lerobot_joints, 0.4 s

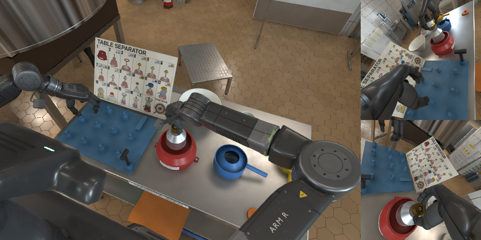R joints 111 31 -106 108 80 -47 35, 468 -3 192, 0 -1 -100, 65 76 0, 38, tips 15 20 125, 24 73 126, 6 73 125, -10 41 65, -21 40 59. L joints 25 81 -11 118 97 -67 -16, 398 332 194, 1 0 -100, -71 70 0, 42, tips 15 -18 125, 23 -75 126, 6 -75 125, -10 -40 66, -22 -39 59. Torso joints 256. Base. Camera 62 -188 810, 56 23 -79, 39 -92 1
{"right_j1.pos": 110.5, "right_j2.pos": 30.7, "right_j3.pos": -106.0, "right_j4.pos": 108.5, "right_j5.pos": 80.0, "right_j6.pos": -46.6, "right_j7.pos": 35.5, "right_grip.pos": 39, "right_thumb_x.pos": 14.7, "right_thumb_y.pos": 20.2, "right_thumb_z.pos": 124.5, "right_index_x.pos": 24.0, "right_index_y.pos": 73.4, "right_index_z.pos": 125.8, "right_middle_x.pos": 6.3, "right_middle_y.pos": 72.9, "right_middle_z.pos": 125.2, "right_ring_x.pos": -9.7, "right_ring_y.pos": 40.9, "right_ring_z.pos": 65.1, "right_little_x.pos": -21.2, "right_little_y.pos": 40.1, "right_little_z.pos": 58.5, "left_j1.pos": 24.7, "left_j2.pos": 81.5, "left_j3.pos": -10.6, "left_j4.pos": 118.2, "left_j5.pos": 96.9, "left_j6.pos": -66.6, "left_j7.pos": -15.5, "left_grip.pos": 44, "left_thumb_x.pos": 14.7, "left_thumb_y.pos": -17.9, "left_thumb_z.pos": 124.7, "left_index_x.pos": 23.5, "left_index_y.pos": -75.2, "left_index_z.pos": 125.6, "left_middle_x.pos": 6.1, "left_middle_y.pos": -75.2, "left_middle_z.pos": 125.2, "left_ring_x.pos": -10.1, "left_ring_y.pos": -40.4, "left_ring_z.pos": 65.7, "left_little_x.pos": -21.6, "left_little_y.pos": -39.4, "left_little_z.pos": 59.2, "t1.pos": 256.4, "forward.pos": 0.0, "left.pos": 0.0, "turn_left.pos": 0.0}

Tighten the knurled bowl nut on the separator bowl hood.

{"right_j1.pos": 100.8, "right_j2.pos": 30.5, "right_j3.pos": -95.2, "right_j4.pos": 94.8, "right_j5.pos": 110.4, "right_j6.pos": -53.4, "right_j7.pos": -25.3, "right_grip.pos": 40, "right_thumb_x.pos": 14.5, "right_thumb_y.pos": 20.4, "right_thumb_z.pos": 124.5, "right_index_x.pos": 23.9, "right_index_y.pos": 73.0, "right_index_z.pos": 125.7, "right_middle_x.pos": 6.3, "right_middle_y.pos": 72.5, "right_middle_z.pos": 125.2, "right_ring_x.pos": -9.7, "right_ring_y.pos": 39.9, "right_ring_z.pos": 65.8, "right_little_x.pos": -21.1, "right_little_y.pos": 39.6, "right_little_z.pos": 58.9, "left_j1.pos": 24.7, "left_j2.pos": 81.5, "left_j3.pos": -10.6, "left_j4.pos": 118.2, "left_j5.pos": 96.9, "left_j6.pos": -66.7, "left_j7.pos": -15.6, "left_grip.pos": 44, "left_thumb_x.pos": 14.8, "left_thumb_y.pos": -17.9, "left_thumb_z.pos": 123.9, "left_index_x.pos": 23.5, "left_index_y.pos": -74.9, "left_index_z.pos": 125.5, "left_middle_x.pos": 6.0, "left_middle_y.pos": -75.2, "left_middle_z.pos": 125.1, "left_ring_x.pos": -10.2, "left_ring_y.pos": -40.4, "left_ring_z.pos": 65.3, "left_little_x.pos": -20.8, "left_little_y.pos": -39.4, "left_little_z.pos": 58.7, "t1.pos": 256.4, "forward.pos": -0.1, "left.pos": 0.0, "turn_left.pos": 0.0}
